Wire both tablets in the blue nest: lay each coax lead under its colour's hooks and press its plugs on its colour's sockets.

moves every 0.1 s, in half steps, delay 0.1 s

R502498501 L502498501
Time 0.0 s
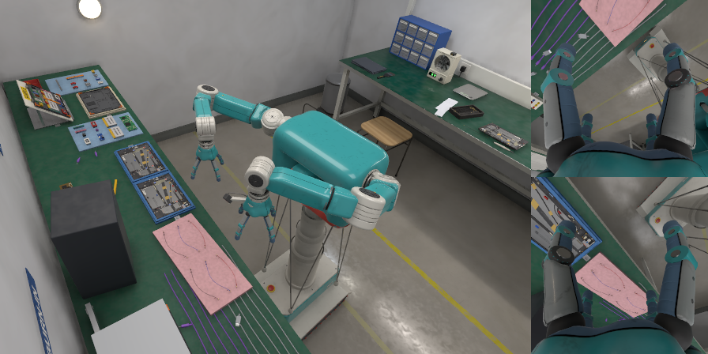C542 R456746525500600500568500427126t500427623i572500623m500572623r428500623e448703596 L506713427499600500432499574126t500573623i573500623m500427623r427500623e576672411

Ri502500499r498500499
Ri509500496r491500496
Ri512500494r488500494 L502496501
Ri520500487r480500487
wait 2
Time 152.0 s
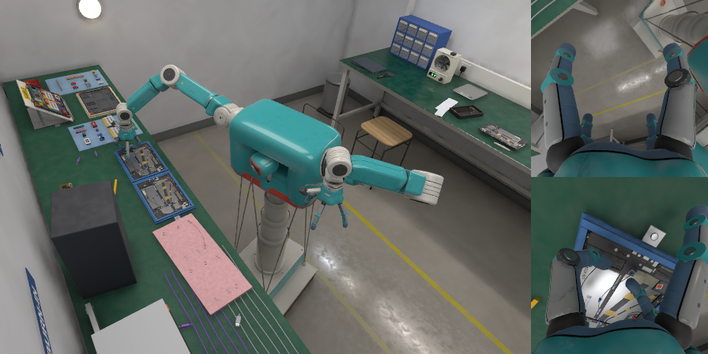C542 R345790605490599498596510525037t500474612i592500612m500524612r409500612e408696623 L561712442499600500420500559126t500573623i573500623m500427623r427500623e631679443

Ri502500498r497500498
Ri501500499
Ri503500497r498500499
Ri503500497
R502506501i503500497
R502516501i503500497
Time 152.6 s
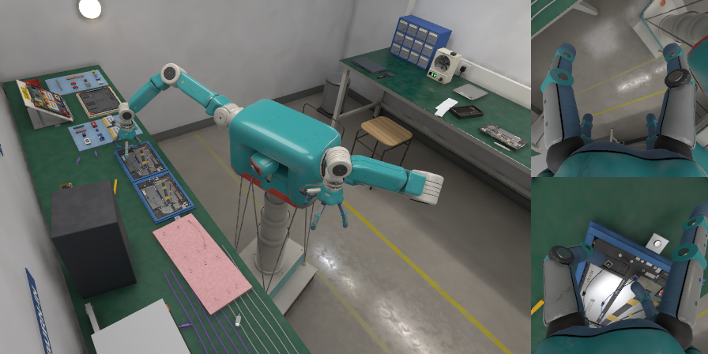C542 R344790606485599496596516525050t500469612i594500610m500532612r404500608e409694623 L561712442499600500420500559126t500573623i573500623m500427623r427500623e631679443

R502522501
R502520501
R502524501
R502528501m500503504
R500526500m500504506
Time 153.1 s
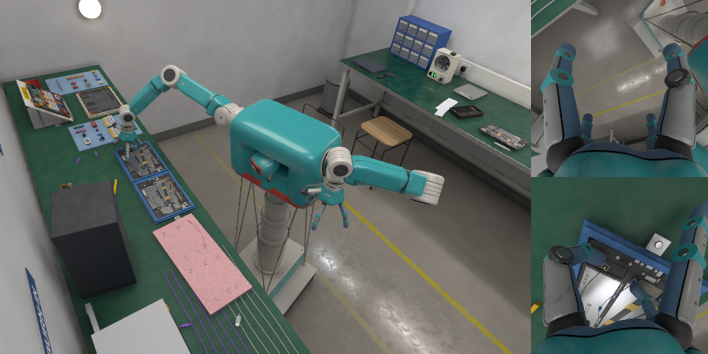C542 R344793606485599496596515525047t500469612i594500611m500529607r404500608e408697623 L561712442499600500420499559126t500573623i573500623m500427623r427500623e631679443

Rm500506508
Rm500508510
Rm500510511
Rm500511512
R497526500m500512512
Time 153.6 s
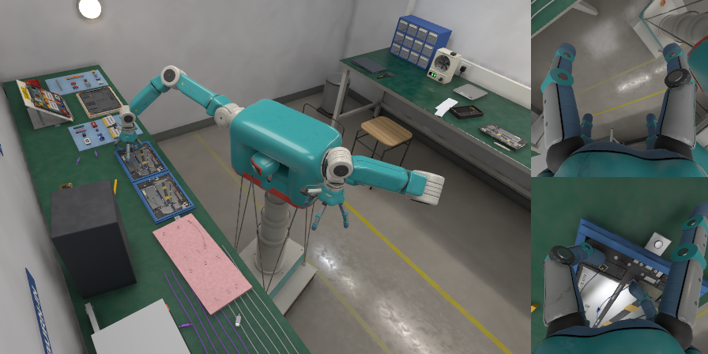C542 R345794606486599496596515525045t500468612i594500611m500527606r404500608e408697623 L562712442499600500420499559126t500573623i573500623m500427623r427500623e631679443

R497528500m500513512
R499530502m500514512
hold
Rm500515512
R497530500
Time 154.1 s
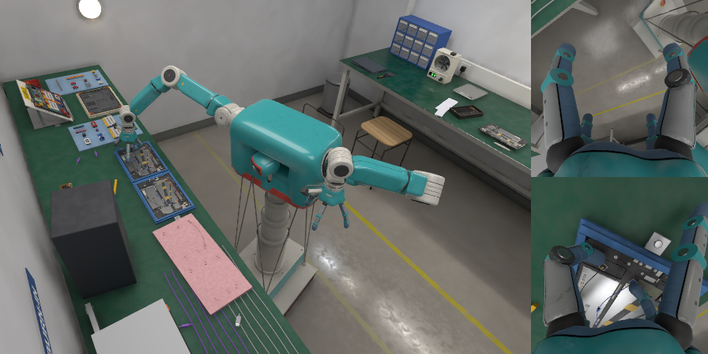C542 R345793606486599496596515525045t500468612i594500610m500527608r404500608e408697623 L562713442499600500420499559126t500573623i573500623m500427623r427500623e631679443

R497528500m500516512
R500510500
R501490498499500502500m500516511
R515474486499508502500m500516509
R532466469499520502500m500515506
R548470443500534503500m500499497
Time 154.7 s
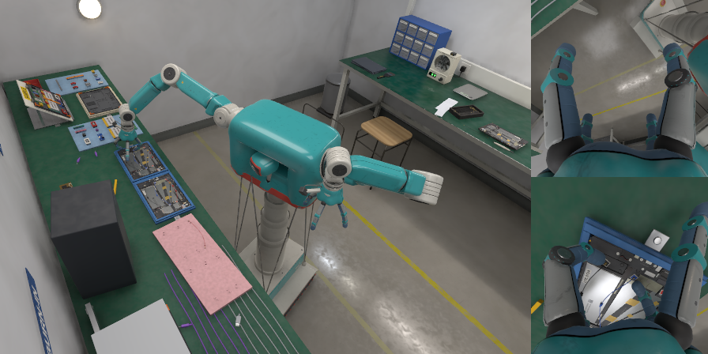C542 R346790605486599496596514523056t500468612i594500610m500538618r404500608e409693623 L561712442499600500420500559126t500573623i573500623m500427623r427500623e631680443

R561486421500546500500m500491494
R569498409500552500500m500490494
R572500409500554500500
R561504425499546502500m500497498
R539514452499532502500
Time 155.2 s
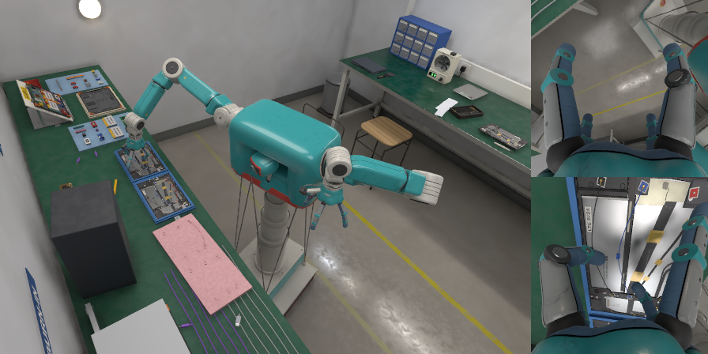C542 R362787584485599503597515483051t500469612i594500610m500533613r404500608e410689622 L561712442499600500420500559126t500573623i573500623m500427623r427500623e631679443

R520516475500518500500
R507506490
hold
hold
hold
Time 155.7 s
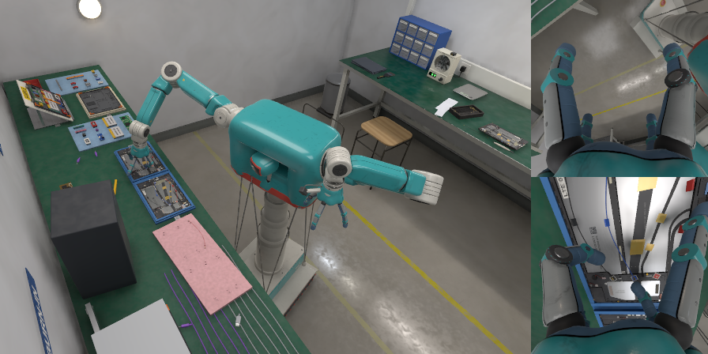C542 R368789577485599506593516468050t500468612i594500610m500532612r404500608e408692622 L561712442499600500420500559126t500573623i573500623m500427623r427500623e631679443

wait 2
R500500503
hold
R499498502
hold
R500498500
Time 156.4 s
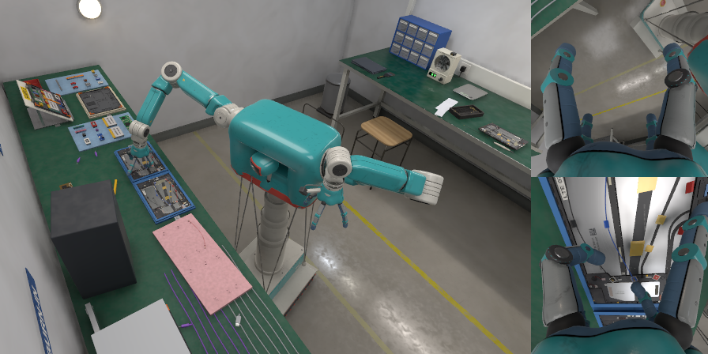C542 R368790577485599506593516468050t500468612i594500610m500532612r404500608e408693622 L561712442499600500420500559126t500573623i573500623m500427623r427500623e631679443

R500500500
R500510500
R501518498
R503522500
R503522500
R502528501m500503503
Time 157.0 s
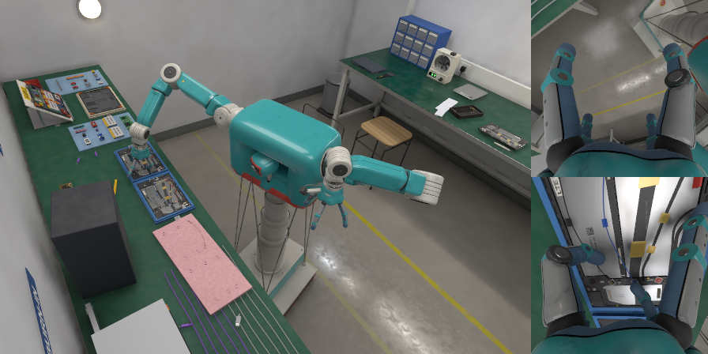C542 R368792577485599505594516468048t500468612i594500610m500529609r404500608e407695622 L561712442499600500420500559126t500573623i573500623m500427623r427500623e631679443

R500530503500500500500m500504505
R498526503m500507508
Rm500509510
Ri502500499m500511512
Ri502500498m500512513
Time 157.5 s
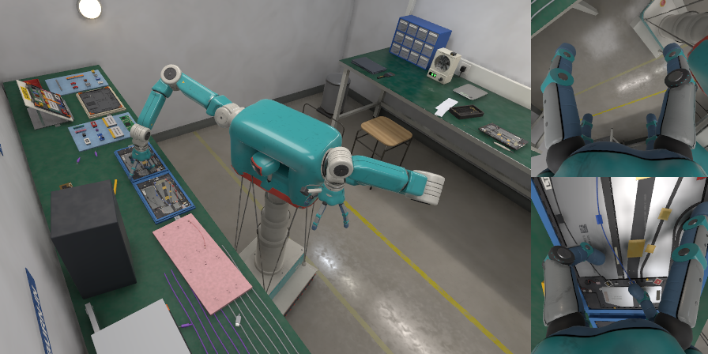C542 R369794576486599504594514468044t500468612i595500610m500526605r404500608e407696622 L562712442499600500420499559126t500573623i573500623m500427623r427500623e631679443

R497518505t500505499m500503509
R498500503i501500499m500501507
R500480500m500500505
R509462487502498501500t500506499m500499503
R527450465498496499500t500505500m500496501
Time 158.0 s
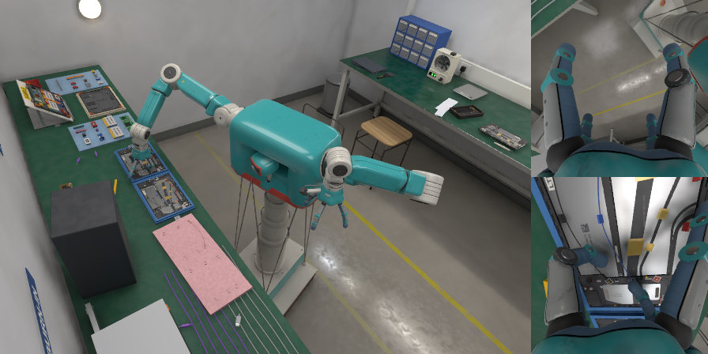C542 R369792576486599505594514468040t500473611i596500608m500526611r404500608e408694622 L561712442499600500420500559126t500573623i573500623m500427623r427500623e631680443

R552458434497492493500t500504500m500495500
R569472409498490489500t500503500m500495500
R579480399496488488500t500503500m500495500
R581480396496486488500t500503500m500495500
R584480393498486489500t500503500m500495500
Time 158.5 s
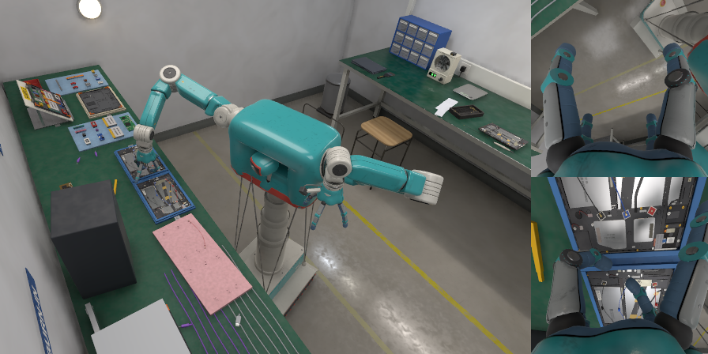C542 R386783555494600502597506477026t500480611i597500608m500519611r404500608e403702617 L561712442499600500420500559126t500573623i573500623m500427623r427500623e631679443

R584484393497486490500t500504500m500495500
R584490393497486493500t500504500m500495500e463582414
R584494393498486496500t500504500m500495500e468576396
R585496391498486499500t500504500m500495500e476572382
R583498394500488500500t500504500m500495500
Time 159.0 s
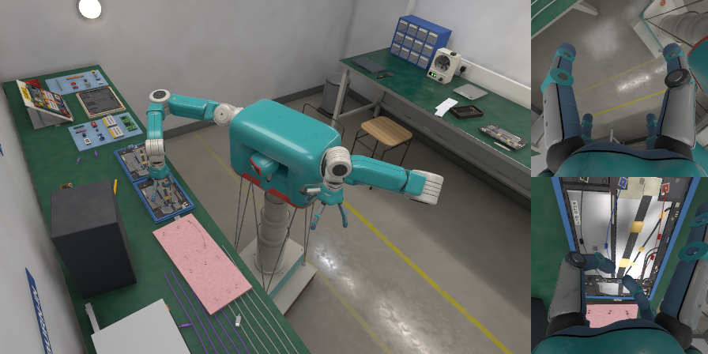C542 R406780528500600500599500489015t500485611i597500608m500513611r404500608e395720600 L561712442499600500420500559126t500573623i573500623m500427623r427500623e631679443

R585500394500488500500t500505500
R587498392500486500500t500500499m500498499
R587498392500486500500t500502498i497500503m500495497r502500501
R583502394498486499500t500501500i500500501m500499500r500500499
R580506402498488499500t500502499i498500502m500497498r501500501
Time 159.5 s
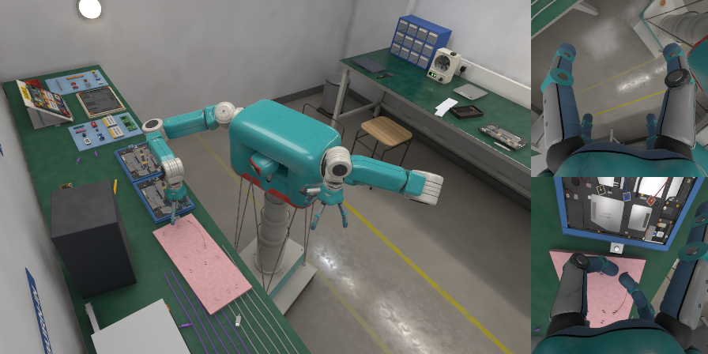C542 R431780496500600501600500502004t500489610i596500609m500507610r405500610e399735556 L561712442499600500420500559126t500573623i573500623m500427623r427500623e631680443

R576508407500488500500t500502500i498500502r503500502
R572510409500488500500t500501501i501500499m500502501r499500500
R571514411498488499500
R569516414498490499500
R564514420497490500500i502500498
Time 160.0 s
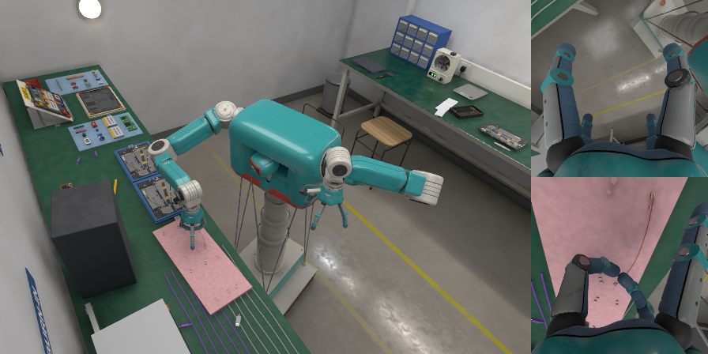C542 R449783473500600501599500513003t500491611i595500610m500507610r405500609e411737534 L561712442499600500420500559126t500573623i573500623m500427623r427500623e631680443

R551510438497492500500
R536506457500494500500
R517502480
R505500496
R499498502497500500500
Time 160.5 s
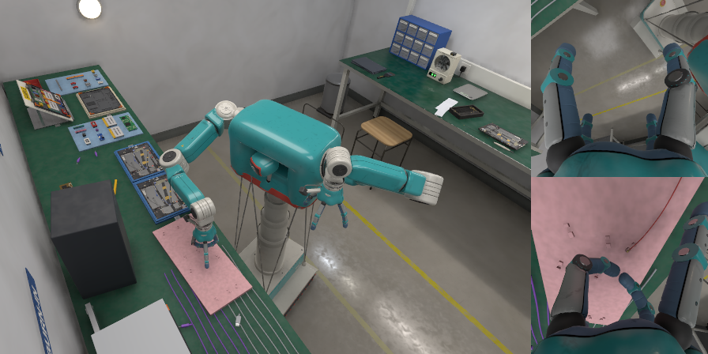C542 R461786458500600501598500519004t500491611i595500610m500508611r404500609e424736520 L561712442499600500420500559126t500573623i573500623m500427623r427500623e631680443

hold
hold
R496506519500510500500
R492516539500520500500
R490524549500524500500
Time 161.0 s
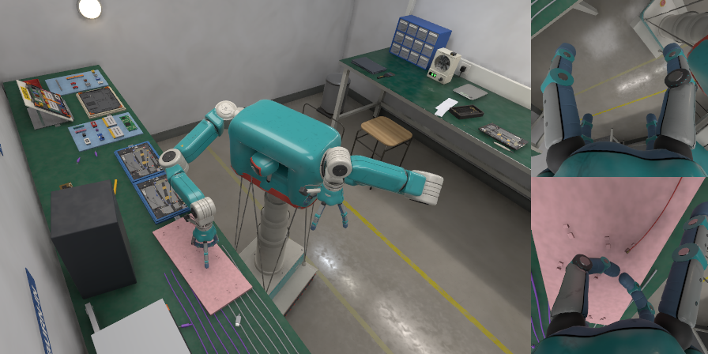C542 R461787459500600500599500516004t500491611i595500610m500508611r404500609e423737521 L561712442499600500420500559126t500573623i573500623m500427623r427500623e631680443

R489526546500522500500
R494524530500514500500
R499518512500506500500
R500510503
R500502500
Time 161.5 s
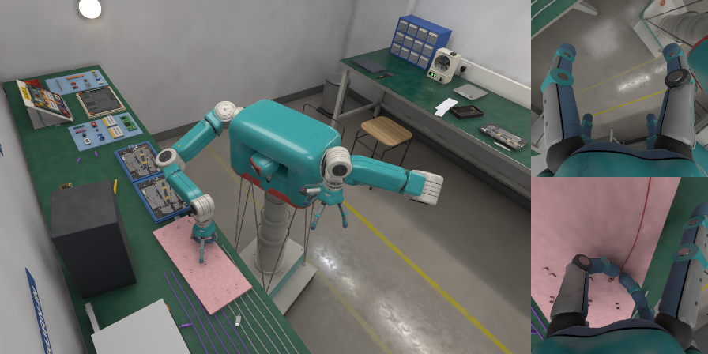C542 R459794468500600500600500501004t500491611i595500610m500508611r404500609e418743529 L561712442499600500420500559126t500573623i573500623m500427623r427500623e631680443

hold
Rt500504500m500496500
Rt500505500m500495500
Rt500505500m500495500
Rt500501499i501500499m500498499r501500501
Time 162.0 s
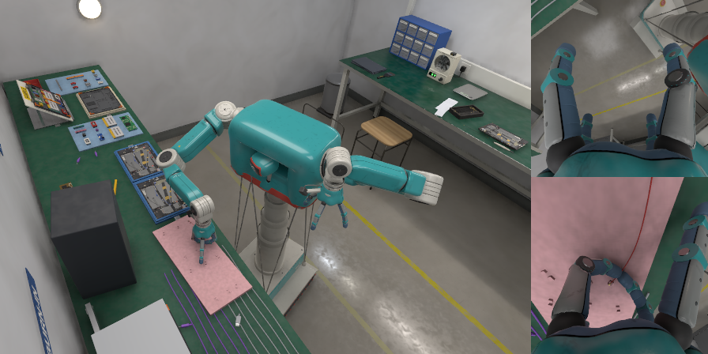C542 R458794468500600500600500501000t500495612i595500610m500505612r404500609e418743529 L561712442499600500420500559126t500573623i573500623m500427623r427500623e631680443

Rt500502499m500497499r502500502
R493496503i500500499m500497498
R485496507
R489498512i501500499
R495500514i503500497
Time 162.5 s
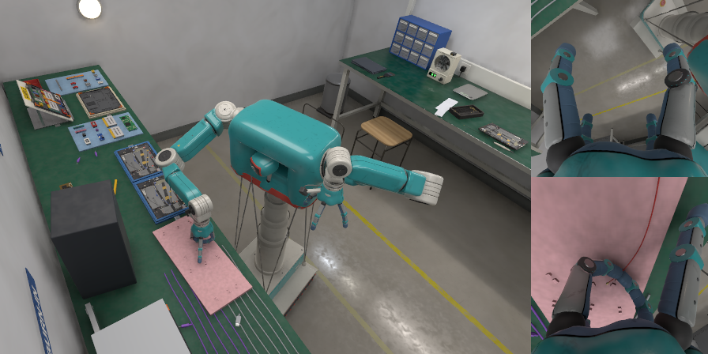C542 R457794469500600500600500501000t500496612i592500612m500504612r406500610e417743529 L561712442499600500420500559126t500573623i573500623m500427623r427500623e631680443

R497500510t500499499m500500499
Rt500495499m500505499r499500499
Rt500492500m500508500r498500498
Rt500493500m500507500
Rt500496500
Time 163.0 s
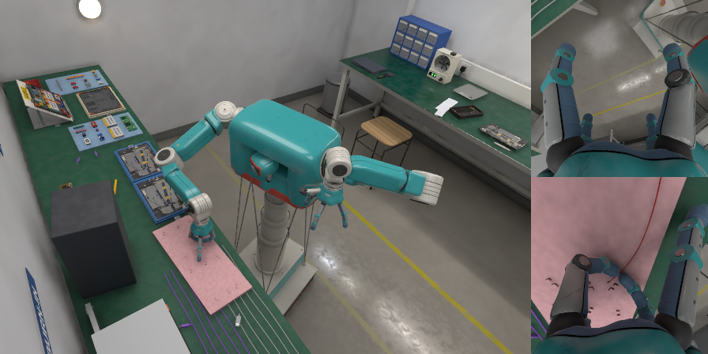C542 R456794471500600500600500501009t500489611i592500613m500510611r406500610e416743531 L561712442499600500420500559126t500573623i573500623m500427623r427500623e631680443

R502498501r497500497
hold
hold
R502498494r498500498
R504498488
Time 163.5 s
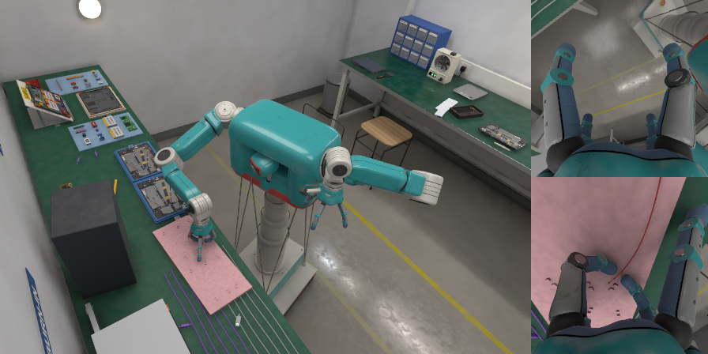C542 R456794471500600500600500501012t500487611i592500613m500512611r406500610e416743531 L561712442499600500420500559126t500573623i573500623m500427623r427500623e631680443

R504500488
R501502491
R501502496m500501501
Rt500500501
Rm500502501
hold
Rt500503501i505500496m500497501
Rt500504501
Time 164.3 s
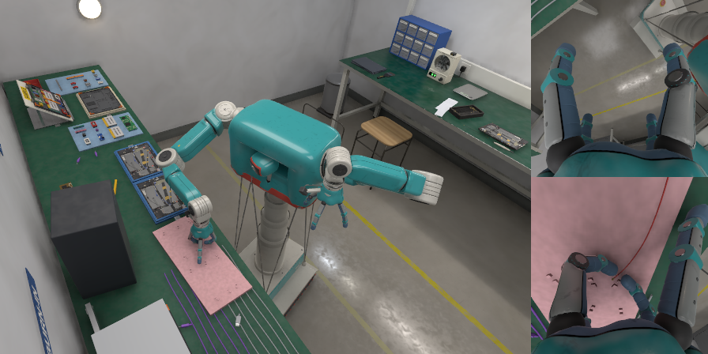C542 R457795468500600500600500501011t500488610i592500613m500512610r406500611e417743529 L561712442499600500420500559126t500573623i573500623m500427623r427500623e631680443

Rt500504501m500496501
Rt500505500m500495500
Rt500505500m500495500
Rt500505500m500495500
Rt500500501m500499500
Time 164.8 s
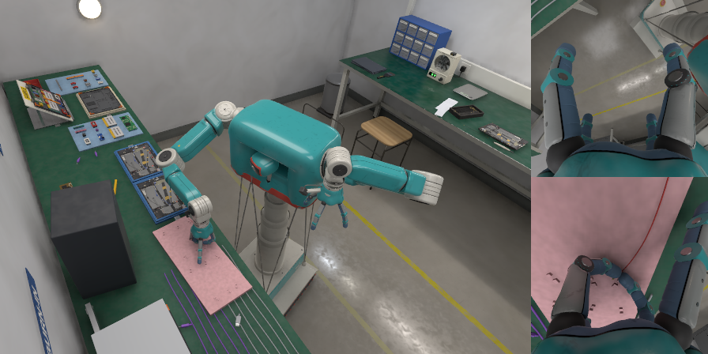C542 R457795468500600499600500501000t500494611i596500609m500507611r406500611e417743529 L561712442499600500420500559126t500573623i573500623m500427623r427500623e631680443

Rt500501499i499500500m500497498r499500499
Rt500502497i496500503m500495496r502500501
R500494500t500502498i495500505r504500503
R499486502i496500503m500495497r504500503
R500486503i497500502r504500503
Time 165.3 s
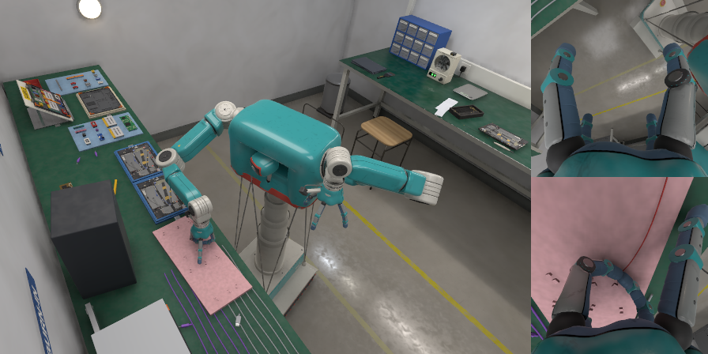C542 R457794468500600499600500501000t500496610i591500613m500506610r409500613e417743529 L561712442499600500420500559126t500573623i573500623m500427623r427500623e631680443

Ri496500502
Ri495500503
Ri495500503r499500499
Ri494500503
R499492502498500499500
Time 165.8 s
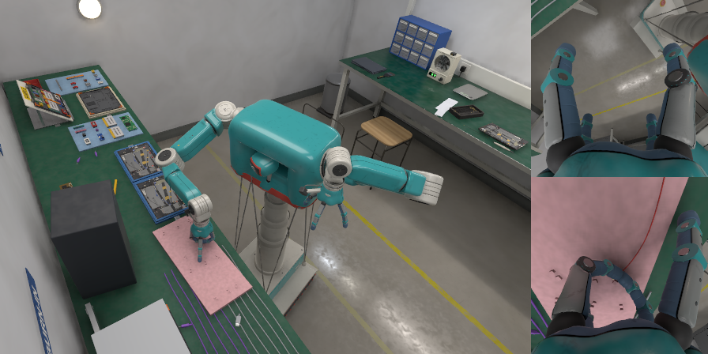C542 R457793468500600500600500501000t500496610i584500617m500505610r415500618e417742529 L561712442499600500420500559126t500573623i573500623m500427623r427500623e631680443

R497464508487500501500m500496498r497500498
R490430517476500500500t500502499i500500501m500497498
R477396540467500498500i502500500r495500497
R464380561467500498500i502500499
R468384558478500499500i502500499r497500498
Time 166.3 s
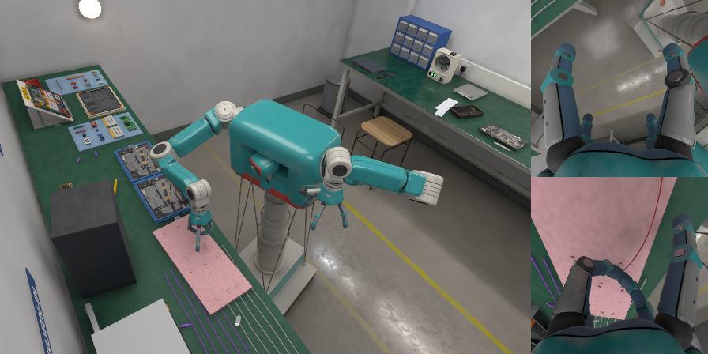C542 R454779472500599484600500501000t500496610i582500619m500505611r414500617e409738537 L561712442499600500420500559126t500573623i573500623m500427623r427500623e631680443

R478400548i502500498
R471434551500496500500i501500499
R458468566
R440490588502494501500
R430496602500492500500
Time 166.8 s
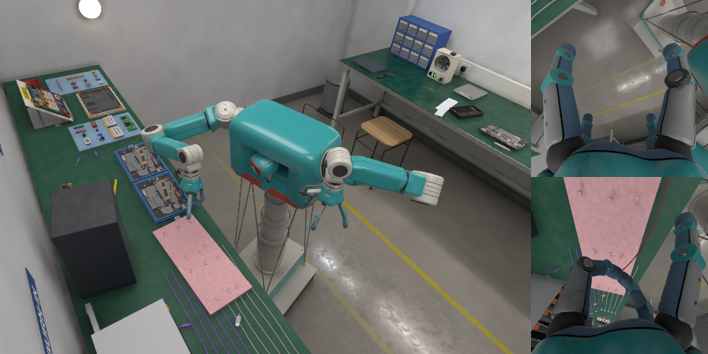C542 R445758487501597474600500502000t500496610i583500618m500505611r411500615e398728553 L561712442499600500420500559126t500573623i573500623m500427623r427500623e631680443

R424498610500492500500i501500499r499500499
R423498615500492500500
R423498615502492501500
R424498610502494501500
R438496591500496500500
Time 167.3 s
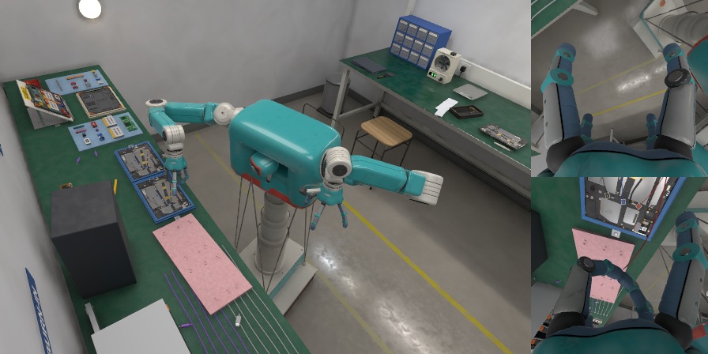C542 R424758517503596474600500510000t500496610i584500617m500505611r413500616e394719596 L561712442499600500420500559126t500573623i573500623m500427623r427500623e631680443

R449496572500496500500
R456498562502494501500
R456500565503494500500e577338537
R451498573502494501500e587340515
R440494580499496502500e582386512
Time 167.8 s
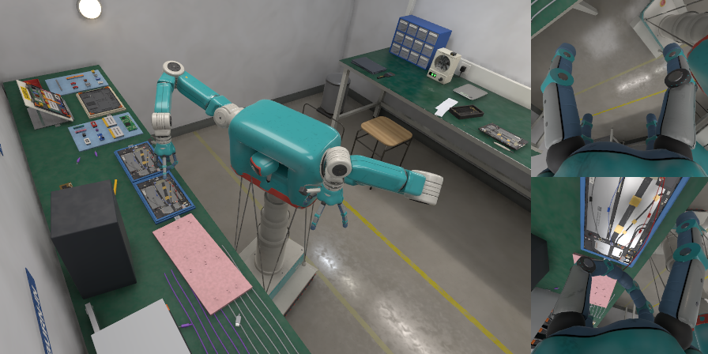C542 R410758537505597475599499515000t500496610i584500617m500505611r413500616e410686620 L561712442499600500420500559126t500573623i573500623m500427623r427500623e631680443

R434494593499494502500e569432517
R426496607499492502500
R423498615500492500500
R423498615502492501500
R428498608502492501500
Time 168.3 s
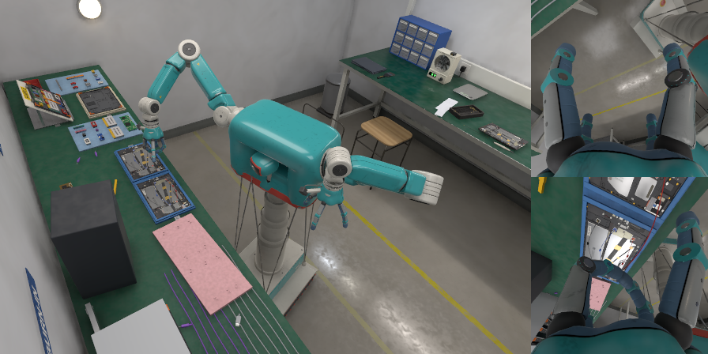C542 R390758566506596474598500520000t500496610i584500617m500505611r413500616e429668626 L561712442499600500420500559126t500573623i573500623m500427623r427500623e631680443

R434498600503492500500
R442500589503492500500
R449500574500494500500
R459504561500496500500
R468510548502496501500
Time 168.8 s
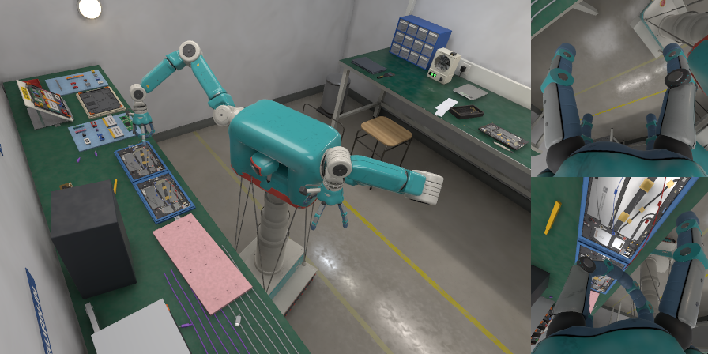C542 R373758590507596474597500526000t500496610i584500617m500505611r413500616e427672629 L561712442499600500420500559126t500573623i573500623m500427623r427500623e631680443

R478520534
R486532520
R494538501
R504538481
R516542470
